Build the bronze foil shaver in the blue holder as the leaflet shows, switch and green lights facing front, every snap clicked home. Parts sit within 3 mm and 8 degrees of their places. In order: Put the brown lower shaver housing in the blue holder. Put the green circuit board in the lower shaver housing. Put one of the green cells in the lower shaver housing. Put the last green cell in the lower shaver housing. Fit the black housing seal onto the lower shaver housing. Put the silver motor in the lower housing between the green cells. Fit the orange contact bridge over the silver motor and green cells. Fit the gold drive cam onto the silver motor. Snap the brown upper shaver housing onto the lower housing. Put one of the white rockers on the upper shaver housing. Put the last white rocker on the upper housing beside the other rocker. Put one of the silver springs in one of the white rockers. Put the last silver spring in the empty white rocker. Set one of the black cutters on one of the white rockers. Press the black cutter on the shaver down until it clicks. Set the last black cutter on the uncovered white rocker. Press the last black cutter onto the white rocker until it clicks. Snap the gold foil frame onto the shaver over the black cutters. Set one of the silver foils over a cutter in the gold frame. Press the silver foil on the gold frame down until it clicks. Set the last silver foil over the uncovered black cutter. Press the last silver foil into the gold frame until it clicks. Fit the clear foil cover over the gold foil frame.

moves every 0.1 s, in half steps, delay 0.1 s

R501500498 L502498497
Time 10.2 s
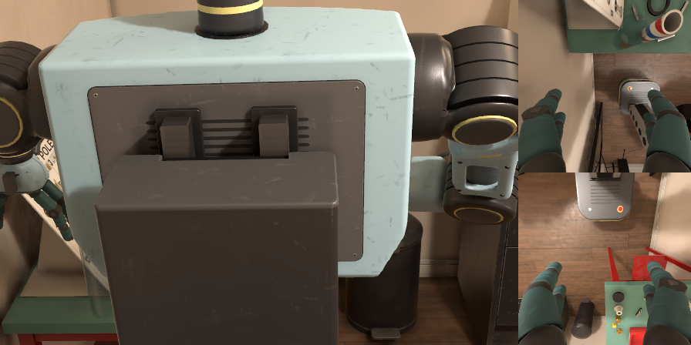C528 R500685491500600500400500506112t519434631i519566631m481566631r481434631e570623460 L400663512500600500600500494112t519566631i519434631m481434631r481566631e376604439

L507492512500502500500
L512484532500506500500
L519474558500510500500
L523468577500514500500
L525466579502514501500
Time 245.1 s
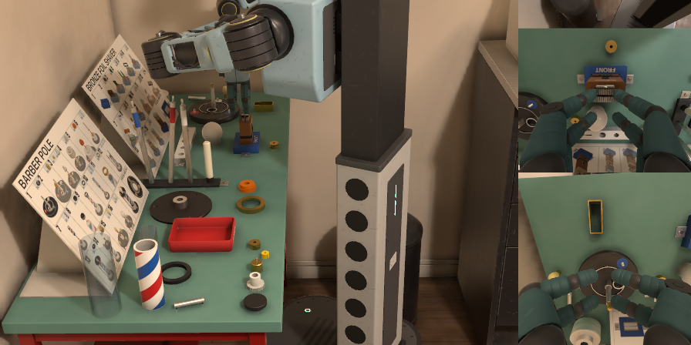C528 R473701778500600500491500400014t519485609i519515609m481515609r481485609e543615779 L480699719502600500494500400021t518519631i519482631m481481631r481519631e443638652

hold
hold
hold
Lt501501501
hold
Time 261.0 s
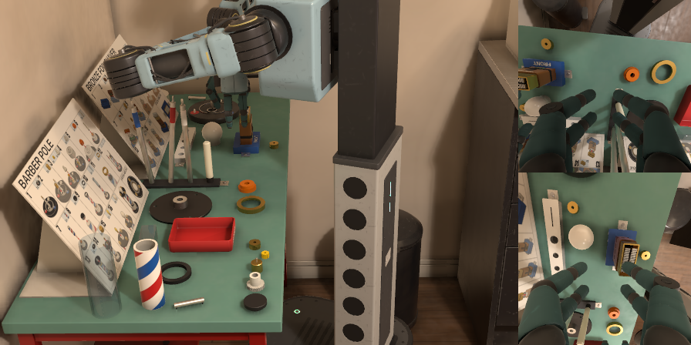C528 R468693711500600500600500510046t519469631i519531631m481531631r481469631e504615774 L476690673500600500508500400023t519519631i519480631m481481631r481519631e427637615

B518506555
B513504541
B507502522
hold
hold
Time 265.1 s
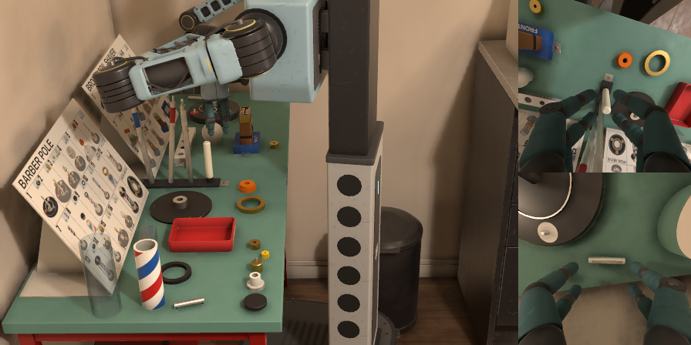C528 R443719812500600500402500520068t519457631i519542631m481542631r481458631e503627779 L468690667500600500520500402023t519519631i519480631m481481631r481519631e426637603

hold
hold
hold
R498512499500504500500
R497526501500508500500
R497534501500508500500
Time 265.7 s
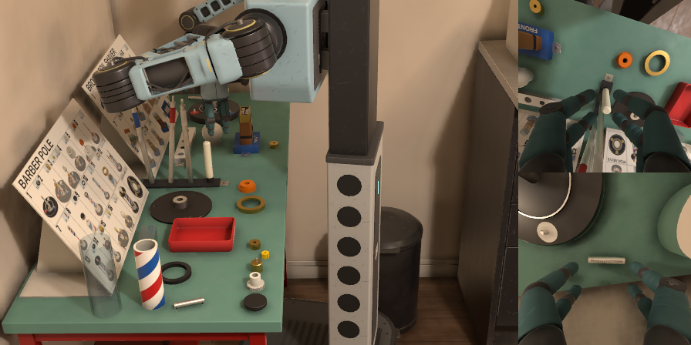C528 R443720812500600500402500521068t519457631i519542631m481542631r481458631e501629778 L468690667500600500520500402023t519519631i519480631m481481631r481519631e426637603

R500532500502506501500
R501522498
hold
hold
hold
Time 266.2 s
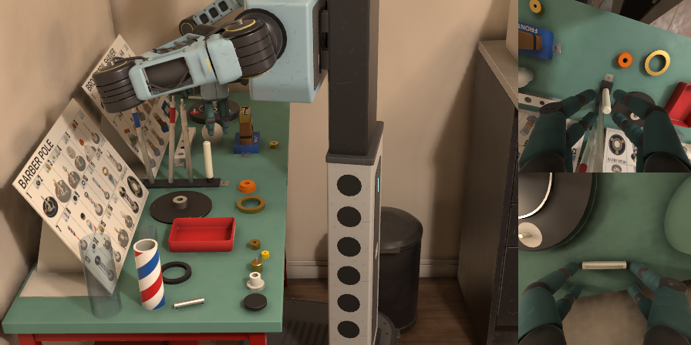C528 R443725813500600500403500524068t519457631i519542631m481542631r481458631e499631777 L468690667500600500520500402023t519519631i519480631m481481631r481519631e426637603

hold
Rt500512500i500489500m500489500r500511500
Rt500503500i500496500m500497500r500504500
Rt500503500i500497500m500497500r500504500
Rt499500500m500495500r500505500
Rt500501500m500495500
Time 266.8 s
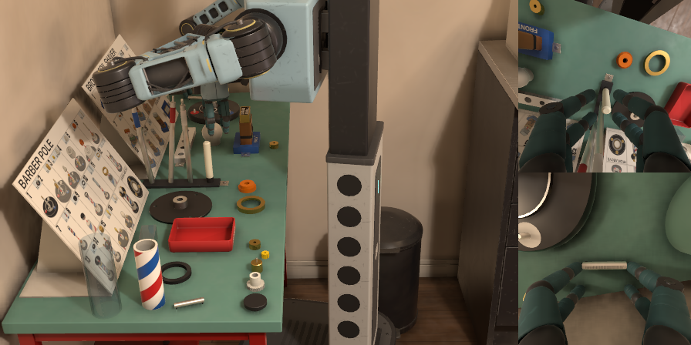C528 R443725813499600500403499524059t519462631i519537631m481537632r481463631e499631777 L468690667500600500520500402023t519519631i519480631m481481631r481519631e426637603

Rr500505500
Rt500503499i500495499m500497499
hold
Rt500503500m500498499r500502499
Rt500503501i500495500m500498500
R501492498i500496500r500502500
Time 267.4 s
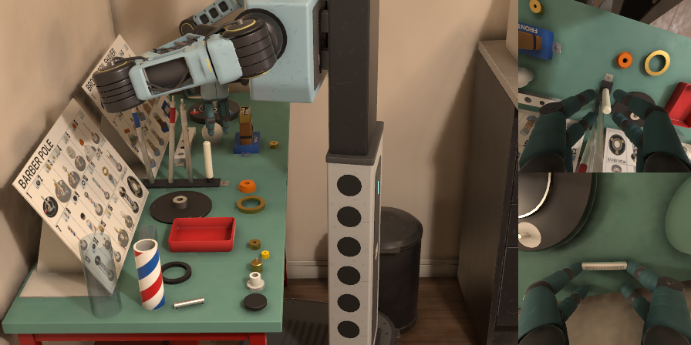C528 R443725813499600500403499524056t518464631i519536631m481531631r481469631e499631777 L468690667500600500520500402023t519519631i519480631m481481631r481519631e426637603

R501482498t500503500
R501472498
R502466497
R502468497
R502478497
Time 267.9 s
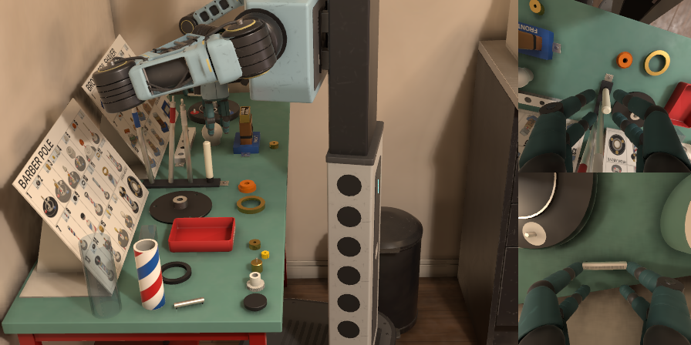C528 R443721813499600500403499524056t518464631i519536631m481530631r481471631e501629778 L468690667500600500520500402023t519519631i519480631m481481631r481519631e426637603

hold
hold
hold
R520482494
R545466489
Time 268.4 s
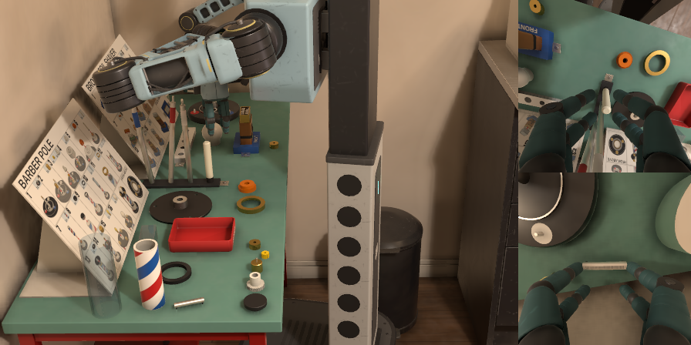C528 R443720813499600500403499524056t518464631i519536631m481530631r481471631e502628778 L468690667500600500520500402023t519519631i519480631m481481631r481519631e426637603

R579448485
R607438479
R626436475498500499500
R637438473
R640440472
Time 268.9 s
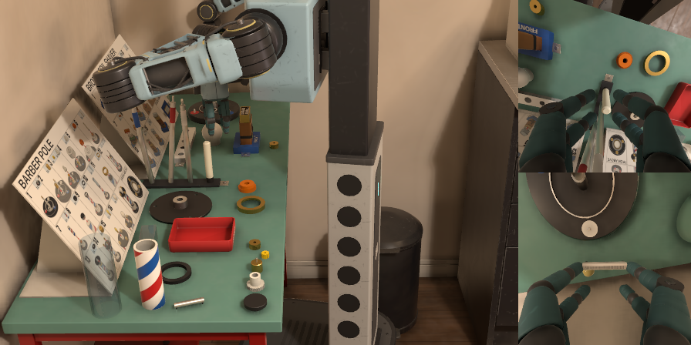C528 R460710810499600501403499524056t518464631i519536631m481530631r481471631e522623782 L468690667500600500520500402023t519519631i519480631m481481631r481519631e426637603

R642442473e651506463
R642442473e647510450
R640444472e639516438
R632448474
R618452477
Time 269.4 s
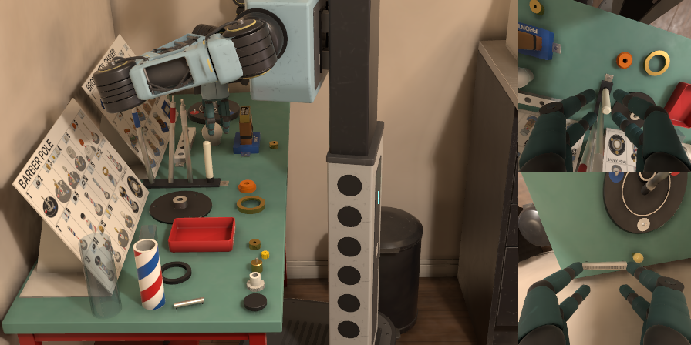C528 R490697805499600500403499524056t518464631i519536631m481530631r481471631e558624772 L468690667500600500520500402023t519519631i519480631m481481631r481519631e426637602

R594462480
R569472486
R543484490499500497500
hold
R509496497
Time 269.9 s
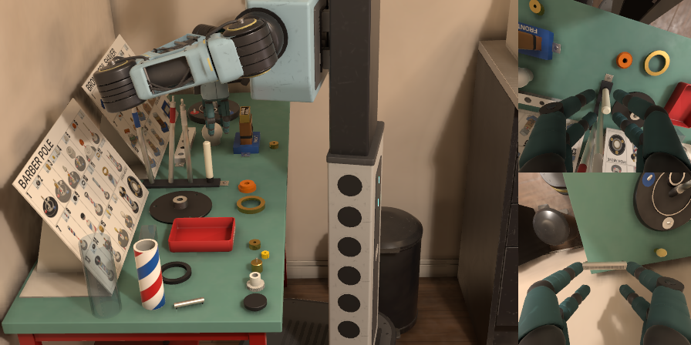C528 R503692802500600500403500524056t518464631i519536631m481530631r481471631e568624764 L468690667500600500520500402023t519519631i519480631m481481631r481519631e426637602

hold
hold
hold
B494503505
B483508515
B470514525
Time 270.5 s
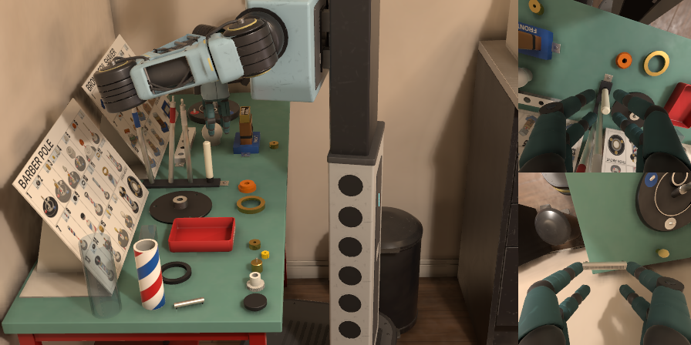C528 R502693801501600500402501522056t518464631i519536631m481530631r481471631e569624763 L469690665501600500521500402023t519519631i519480631m481481631r481519631e429637599

B459519534
B450524542
B444526547
B441527550
B440526550
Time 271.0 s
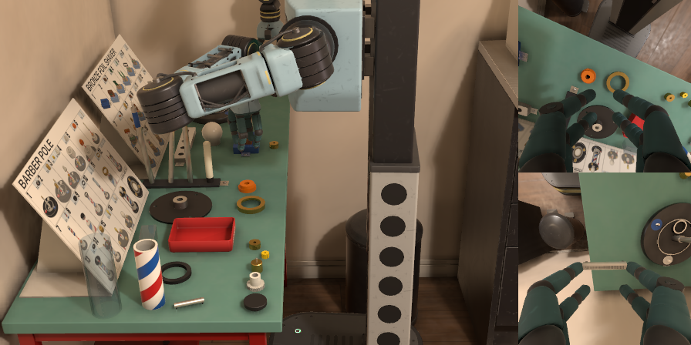C528 R504692778500600500400500507056t518464631i519536631m481530631r481471631e574624751 L491690638500600500536500407023t519519631i519480631m481481631r481519631e460637568

B443525547
B449523542
B458520536
B468515527
B481509516
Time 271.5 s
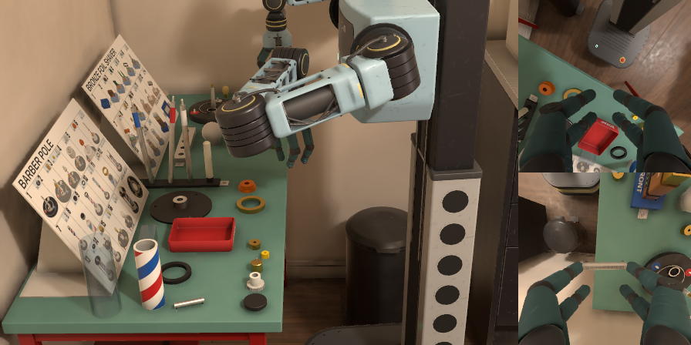C528 R508692757500600500400500493056t518464631i519536631m481530631r481471631e581624741 L515690617500600500548501413023t519519631i519480631m481481631r481519631e494637544

B492505508
B499510511
B499523522
B497538536
B495551548
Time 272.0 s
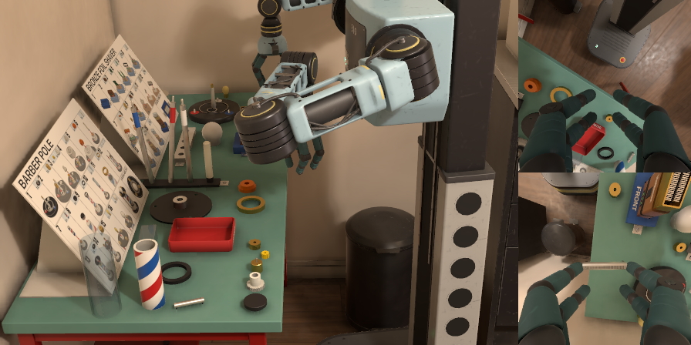C528 R500693745500600499401500486056t518464631i519536631m481530631r481471631e576624732 L517690606500600499554499416023t519519631i519480631m481481631r481519631e503637529

B494559557
B494562561
B494561560
B494557555
B495548547
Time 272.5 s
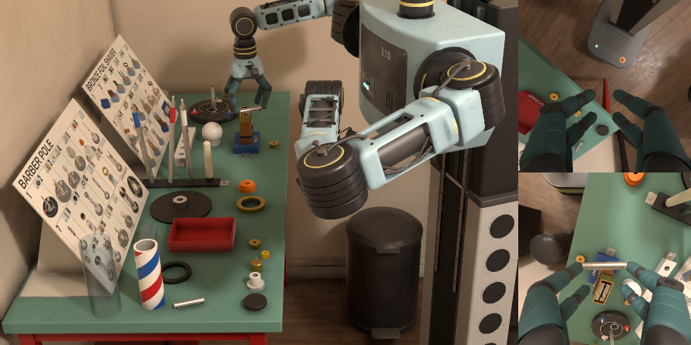C528 R485692700500600500405500468056t518464631i519536631m481530631r481471631e562624706 L527690566500600500569500428023t519519631i519480631m481481631r481519631e524637494

B496536536
B498522522
hold
hold
hold
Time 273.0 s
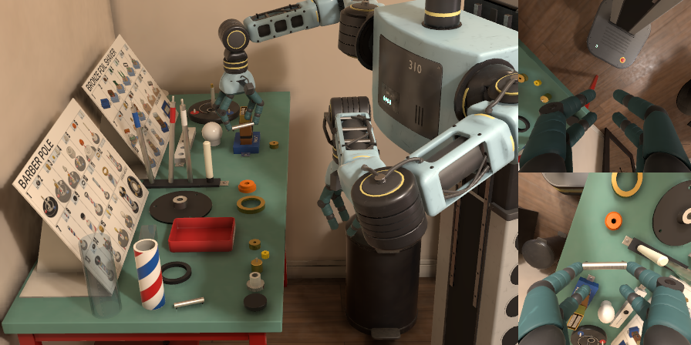C528 R480692679500600500409500460056t518464631i519536631m481530631r481471631e555624688 L535690549500600500575500434023t519519631i519480631m481481631r481519631e541637474

hold
hold
hold
hold
hold
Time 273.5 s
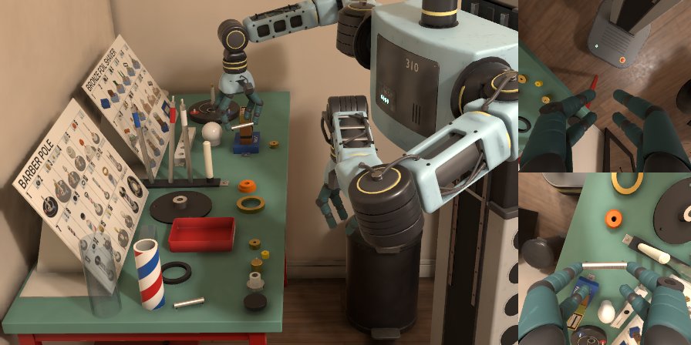C528 R480692679500600500409500460056t518464631i519536631m481530631r481471631e555624688 L535690550500600500575500434023t519519631i519480631m481481631r481519631e541637473

R505502515500522500500
R507502529500546500500
R512502551500580500500
R513504568500604500500e516506498
R516506582502622501500e511512498
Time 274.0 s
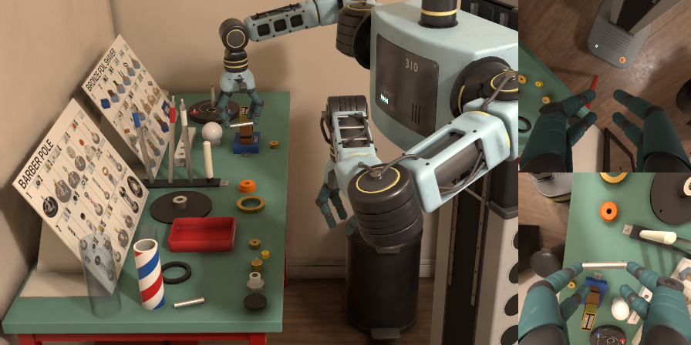C528 R481693685500600500400500493056t518464631i519536631m481530631r481471631e557624688 L535690550500600500575500434023t519519631i519480631m481481631r481519631e541637473

R516508585502630501500e511514498
R518508586502632501500e508510498
R518508586502632501500e503508499
R518508586502632501500e498510499
R516508585502630501500
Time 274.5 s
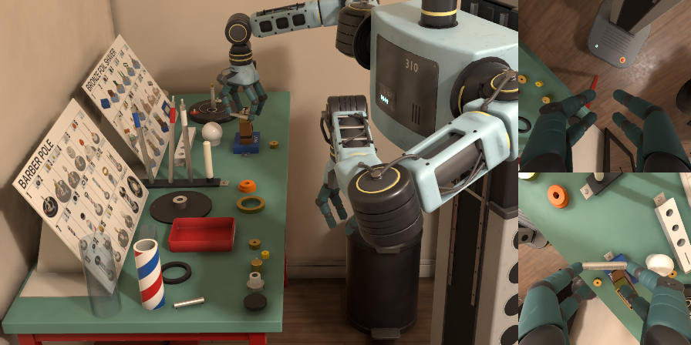C528 R484695703500600500432500574056t518464631i519536631m481530631r481471631e558626688 L535690550500600500575500434023t519519631i519480631m481481631r481519631e541637473

R515508579500622500500
R513506571502608501500
R512504555502586501500
R510502540502564501500
R508500524502538501500
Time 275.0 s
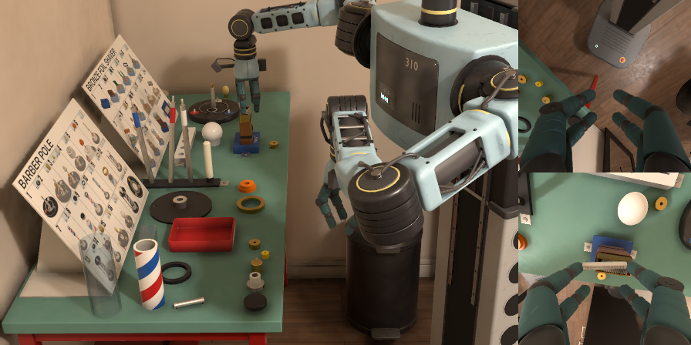C528 R486696716500600499496501600056t518464631i519536631m481530631r481471631e556626688 L535690550500600500575500434023t519519631i519480631m481481631r481519631e541636473

hold
hold
hold
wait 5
R501504498
R501510498500502500500
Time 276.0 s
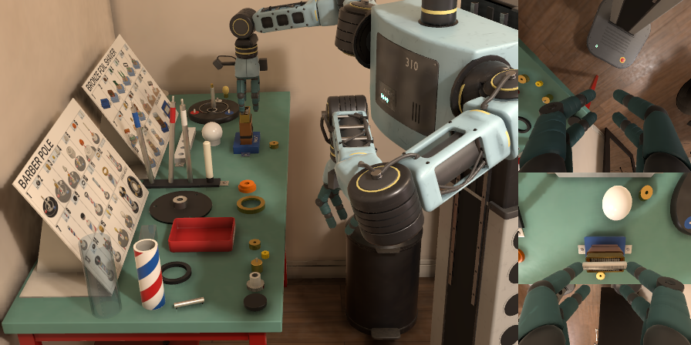C528 R487696718500600500504500600056t518464631i519536631m481530631r481471631e556626688 L535690550500600500575500434023t519519631i519480631m481481631r481519631e541636473

R500512500
R503512499
R503510499
R503508499e498512499
Re497506501
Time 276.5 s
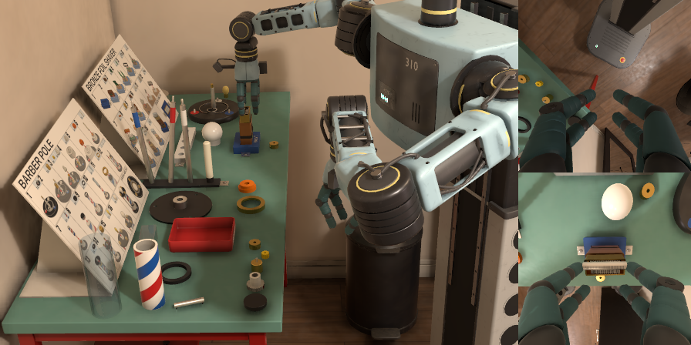C528 R486699718500600500505500600056t518464631i519536631m481530631r481471631e555627688 L535690550500600500575500434023t519519631i519480631m481481631r481519631e541636473

R503502499
hold
hold
hold
Ri500497500
Rt500501500i500499500
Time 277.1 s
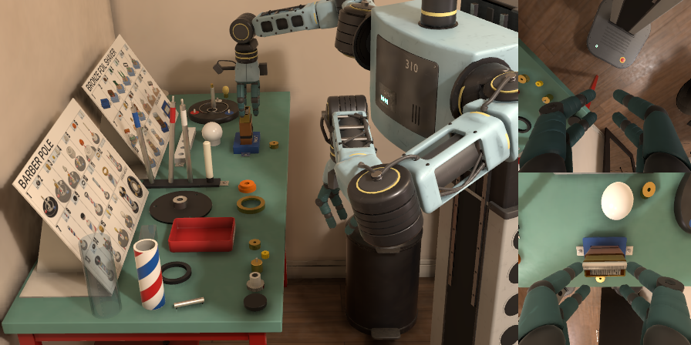C528 R486699718500600500505500600056t518464631i519536631m481530631r481471631e555627688 L535690550500600500575500434023t519519631i519480631m481481631r481519631e541637473

Rt500499500i500501500m500501500r500499500
Rt500496500i500503500m500504500r500496500
Rt500494500i500505500m500506500r500494500
Rt500492500i500508500m500512500r500488500
Rt500496500i500504500
Rt500499500r500492500
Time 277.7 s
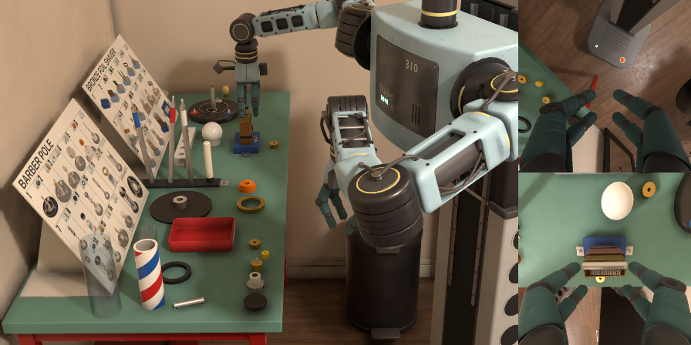C528 R486699718500600500505500600069t518457631i519543631m481537631r481463631e555627688 L535690550500600500575500434023t519519631i519480631m481481631r481519631e541637473

hold
hold
R503496499
R503488499
R503478499
R501472498
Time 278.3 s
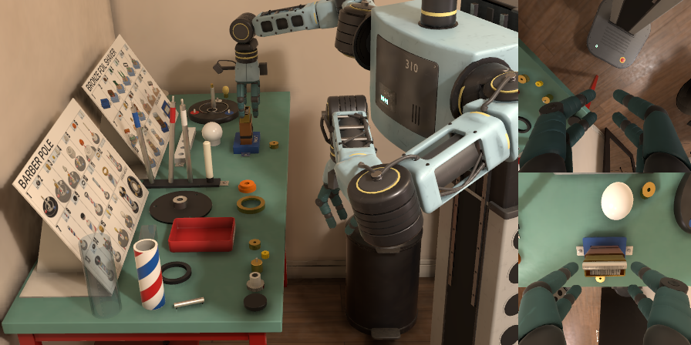C528 R486699718500600500505500600070t518457631i519543631m481542631r481458631e556627688 L535690550500600500575500434023t519519631i519480631m481481631r481519631e541637473

R501474498
R504482498
hold
hold
hold
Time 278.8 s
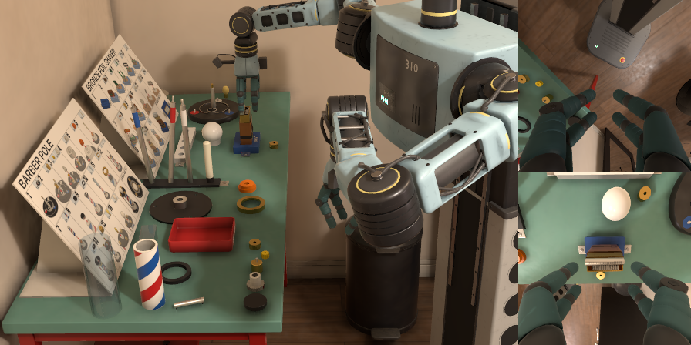C528 R486695718500600500505500600070t518457631i519543631m481542631r481458631e556626688 L535690550500600500575500434023t519519631i519480631m481481631r481519631e541637473

Rt500506500i500494500m500494500r500506500
Rt500512500i500488500m500488500r500512500
Rt500512500i500488500m500488500r500512500
Rt500512500i500488500m500488500r500512500
Rt500512500i500488500m500488500r500512500
Rt500511500i500488500m500489500r500512500
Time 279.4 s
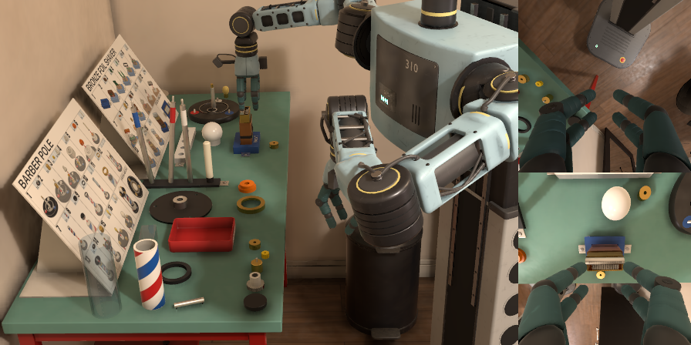C528 R487695718500600500505500600042t518472631i519530631m481529631r481471631e556626688 L535690550500600500575500434023t519519631i519480631m481481631r481519631e541637473

Rt500509498i500487497m500487497r500513497
Rt500503500i500496500m500496500r500504500
Rt500510497i500486496m500487496r500514496
Rt500518492i500474488m500475488r500525488
Rt500498501i500502501m500502501r500498501
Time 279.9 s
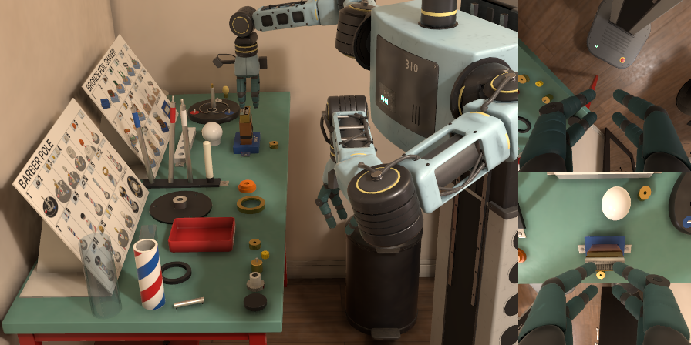C528 R487695718500600500505500600012t518486630i519514629m481514629r481487629e556626688 L535690550500600500575500434023t519519631i519480631m481481631r481519631e541637473

Rm500510504
Rr500487505
hold
hold
R502506501
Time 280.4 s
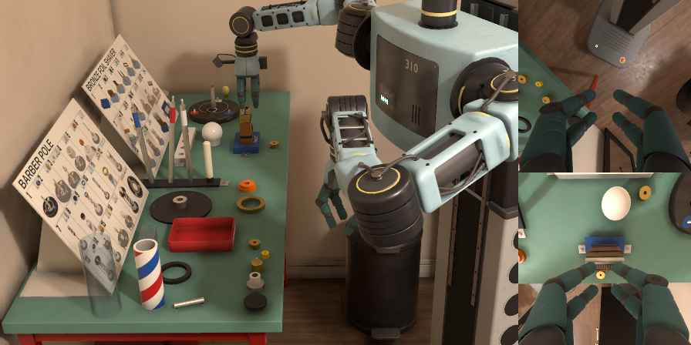C528 R487695718500600500505500600021t518481631i519518631m481518631r481482631e556626688 L535690550500600500575500434023t519519631i519480631m481481631r481519631e541637473

R502512501500498500500
R502518501
R501520498
R501520498
R503524499
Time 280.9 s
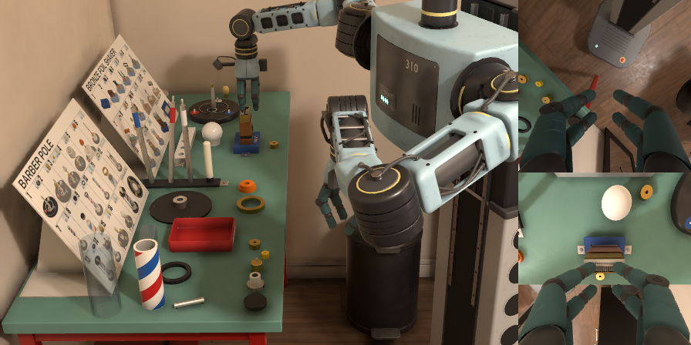C528 R486697718500600500504500600021t518481631i519519631m481519631r481481631e556627688 L535690550500600500575500434023t519519631i519480631m481481631r481519631e541637473

hold
hold
Rt500498501i500498501
hold
Rt500497501
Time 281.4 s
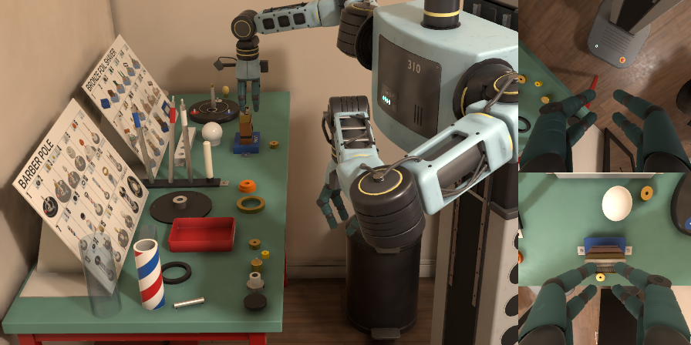C528 R487697718498600501505500600022t518482630i519520631m481519631r481481631e556627688 L535690549500600500575500434023t519519631i519480631m481481631r481519631e541637474

hold
Ri500498501
hold
R500508500t500483501i500512501m500513500r500487500
R501486498499498494500t501468500i500527501m500524500r500476500
R496472473499478494500t501464499i500532500e506500499
R494470432499446497500i500530499
R490478391500416500500t500499500i500509499
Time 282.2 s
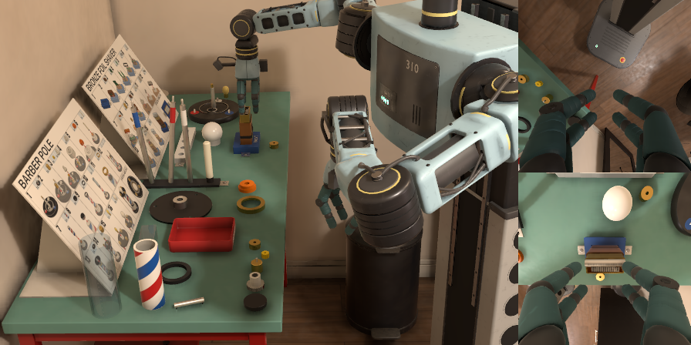C528 R486696716500600500499500600076t519451630i519543632m481539631r481461631e557627688 L534690550500600500575500434023t519519631i519480631m481481631r481519631e540637474

R492492363500396500500t499508501i500497500
R490502355498388499500t499510501i500493500r500499500
R487506353498384499500e494496501
R487510353496384499500i500497500e484500502
R487508353497384501500
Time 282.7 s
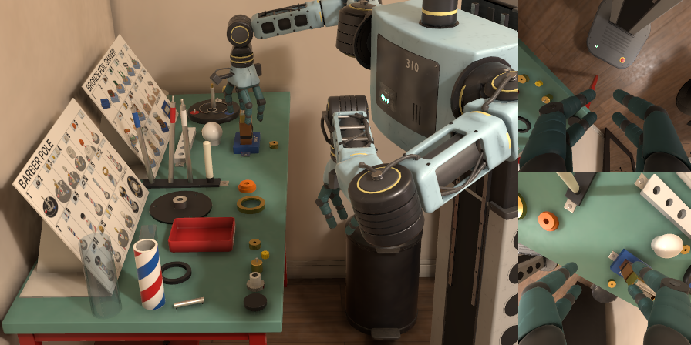C528 R483695691500600501435499576071t518457631i519544631m481542631r481457631e558625688 L535690550500600500575500434023t519519631i519480631m481481631r481519631e541637473

R488508351497384501500
R488508351497384501500
R488508351496384499500e434496502
R488508351496382499500e422498499
R488508351496382499500e408496495
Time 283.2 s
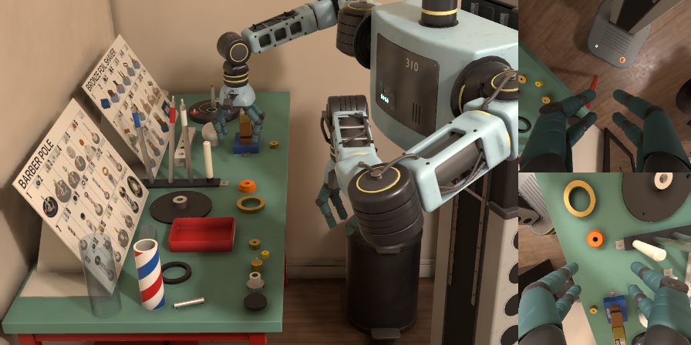C528 R480697662500600500400500507069t518457631i519543631m481542631r481457631e548624689 L535690550500600500575500434023t519519631i519480631m481481631r481519631e541636473

R488508351497382501500e393490488
R488510351498384499500e384494479
R488508351498384499500
R487508353498384499500
R487508353498384499500
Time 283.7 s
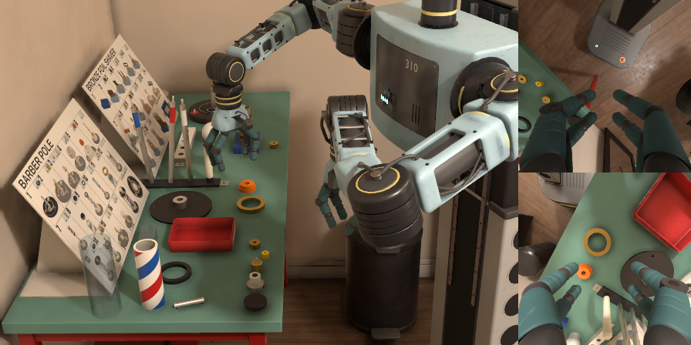C528 R477699633502600500425501434069t518457631i519543631m481542631r481457631e525622684 L535690550500600500575500434023t519519631i519480631m481481631r481519631e541637474

R487508353497384498500
R488508351497384498500
R488508351497384498500
R489508349497384501500e383492387
R486508350497384501500
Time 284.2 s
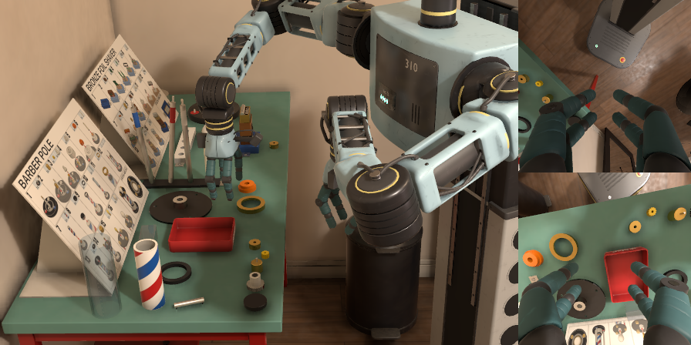C528 R474700607503600501487501401069t518457631i519543631m481542631r481457631e504621672 L535690550500600500575500434023t519519631i519480631m481481631r481519631e541637474

R486508350497384501500
R486508350498384499500
R489508349498382499500
R489508349498382499500e448506353
R489508349497384501500e462508351
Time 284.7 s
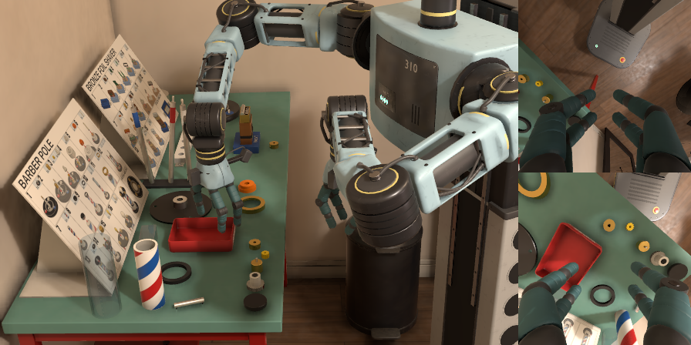C528 R471703575503600503568500426069t518457631i519543631m481542631r481457631e484621641 L535690550500600500575500434023t519519631i519480631m481481631r481519631e540637474

R486508350497384501500
R486508350499384502500
R489520356499388502500
R489540366499396502500
R487562391497416501500
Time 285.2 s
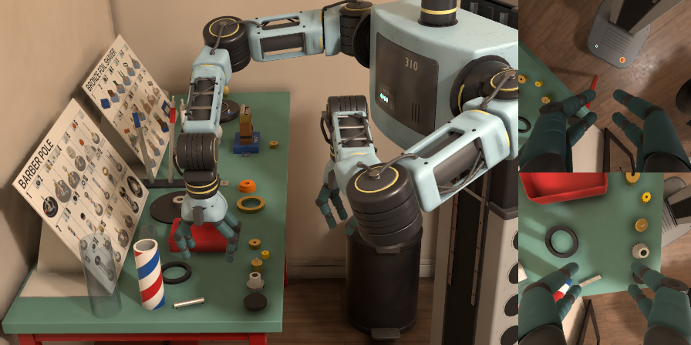C528 R468705547501600505600499496069t518457631i519543631m481542631r481457631e482625612 L535690550500600500575500434023t519519631i519480631m481481631r481519631e540636474

R481578423496440502500
R472572455496464502500
R465550480498482503500
R468526494
R479510499
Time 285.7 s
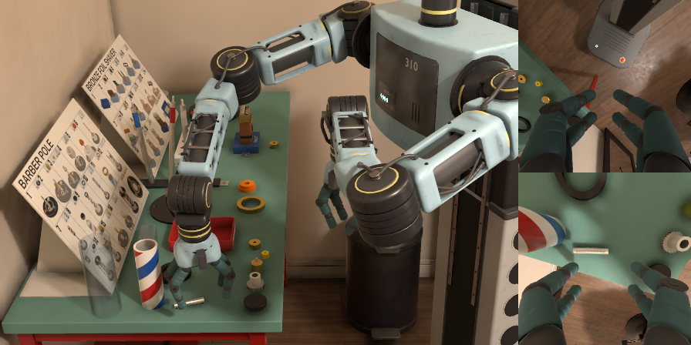C528 R463718534500600505595499530069t518457631i519543631m481542631r481457631e486634598 L535690550500600500575500434023t519519631i519480631m481481631r481519631e541636474

hold
hold
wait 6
R501498503
hold
hold
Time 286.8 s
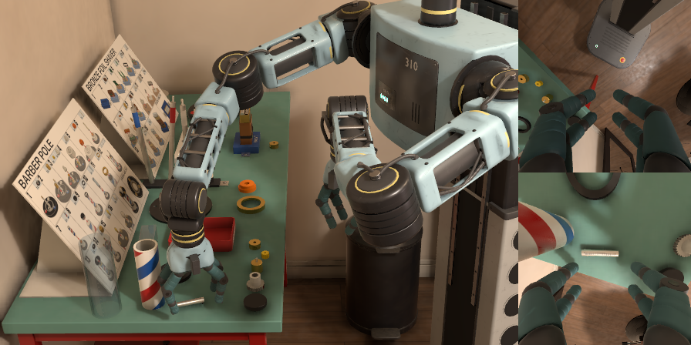C528 R461719534499600504595500530069t518457631i519543631m481542631r481457631e486634598 L535690550500600500575500434023t519519631i519480631m481481631r481519631e541636474

hold
R493514510
R486528517500502500500
R485538519e505518496
R488536514e505516492
R496526507
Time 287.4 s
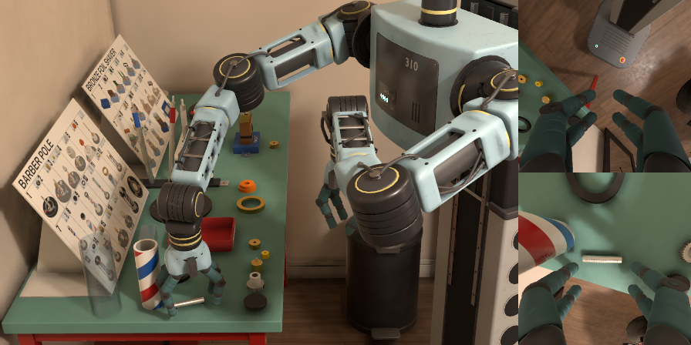C528 R459723536499600505596499529069t518457631i519543631m481542631r481457631e487637598 L535690550500600500575500434023t519519631i519480631m481481631r481519631e540636474

hold
hold
hold
hold
R502498501t500512500i500488500m500489500r500512500
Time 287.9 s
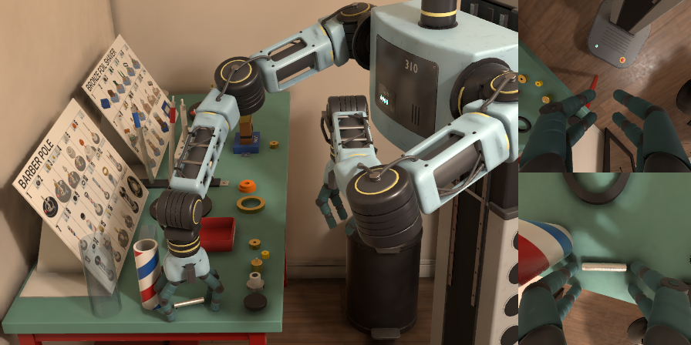C528 R458725537499600504596500529069t518457631i519543631m481542631r481457631e487637597 L535690550500600500575500434023t519519631i519480631m481481631r481519631e540637474

Rt500503500i500496500m500496500r500504500
Rt500502500i500496500m500496500r500504500
Rt500502500i500496500m500496500r500504500
hold
hold
